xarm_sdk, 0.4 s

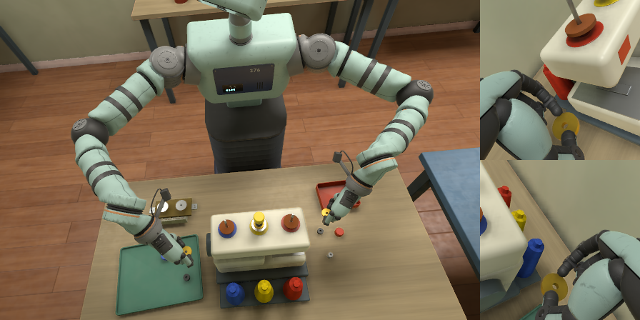R 621 -191 207, -13 22 -97, 87 50 -1, 12, tips 15 22 91, 15 55 93, 6 37 53. L 539 192 170, -13 -22 -97, -86 50 0, 12, tips 15 -22 91, 15 -56 92, 5 -37 53. Base. Camera 817 -31 903, -55 -1 -83, 7 100 -6
right.set_servo_cartesian([620.7, -190.8, 206.6, -179.7, -14.7, 119.9])
right.set_gripper_position(128)
right.move_thumb(14.9, 21.5, 91.1)
right.move_index(14.6, 55.1, 92.6)
right.move_middle(5.6, 37.5, 53.3)
left.set_servo_cartesian([538.7, 192.1, 170.3, 180.0, -14.7, -120.3])
left.set_gripper_position(127)
left.move_thumb(14.7, -21.8, 90.8)
left.move_index(15.0, -55.5, 92.1)
left.move_middle(5.3, -37.4, 53.3)
base.move(0.0, 0.0, 0.0)

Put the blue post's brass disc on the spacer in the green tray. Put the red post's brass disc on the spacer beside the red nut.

right.set_servo_cartesian([638.9, -226.1, 115.3, -179.7, -14.4, 119.8])
right.set_gripper_position(0)
right.move_thumb(15.2, 30.1, 87.3)
right.move_index(16.4, 44.5, 87.5)
left.set_servo_cartesian([535.5, 206.0, 72.8, 179.9, -14.6, -120.2])
left.set_gripper_position(0)
left.move_thumb(15.2, -30.3, 87.6)
left.move_index(16.4, -45.5, 87.5)
left.move_middle(5.3, -37.4, 53.4)
base.move(-0.1, 0.1, 0.0)
